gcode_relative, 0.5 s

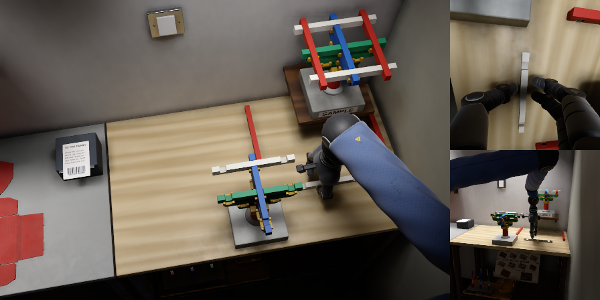R 805 -348 52, 11 5 -99, 89 45 12, 26, tips 0 -25 176, 15 24 178, -15 23 178. Base. Camera 169 -286 1343, 44 15 -88, 30 -95 -1

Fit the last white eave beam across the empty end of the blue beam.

G91 G1 X0.2 Y0.7 Z-24.6 A0.4 B-0.4 C0.0 S27.0
